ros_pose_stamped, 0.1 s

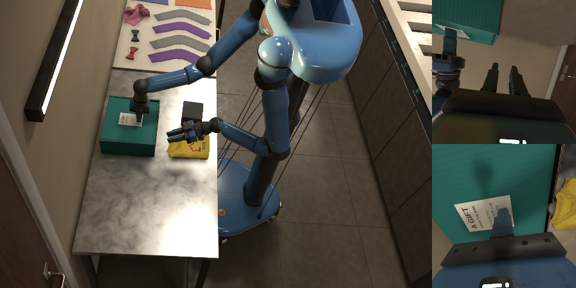R 593 -1 113, 7 0 -100, -100 -1 -7, 0. L 429 159 189, 93 16 -34, -17 99 0, 26. Base. Camera 400 1312 1653, -10 -61 -79, -99 -1 13
right_pose: {position: {x: 0.5929, y: -0.0007, z: 0.1128}, orientation: {x: -0.712, y: 0.702, z: -0.024, w: 0.022}}
right_gripper: {position: 0.0000}
left_pose: {position: {x: 0.4294, y: 0.1588, z: 0.1893}, orientation: {x: -0.070, y: 0.815, z: 0.048, w: 0.573}}
left_gripper: {position: 0.0263}
base: {forward: 0.0000, left: 0.0000, turn_left: 0.000}

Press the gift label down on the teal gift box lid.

right_pose: {position: {x: 0.5940, y: -0.0005, z: 0.1194}, orientation: {x: -0.712, y: 0.702, z: -0.025, w: 0.023}}
left_pose: {position: {x: 0.4296, y: 0.1589, z: 0.1892}, orientation: {x: -0.070, y: 0.815, z: 0.048, w: 0.573}}
base: {forward: -0.0001, left: 0.0000, turn_left: 0.000}
